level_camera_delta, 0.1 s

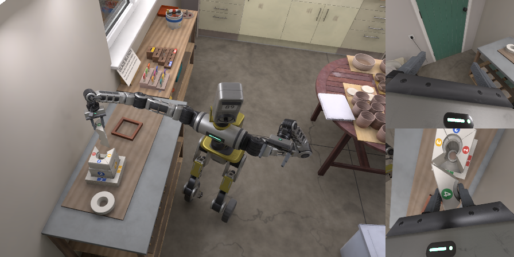R -495 1297 1119, 10 97 -24, -93 0 -37, 40. L 440 1151 810, -50 36 -79, -76 25 60, 110. Base. Camera 1613, 3 75 66, 100 -4 0

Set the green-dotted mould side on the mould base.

R503514499500482500490 L500500500 B500500500
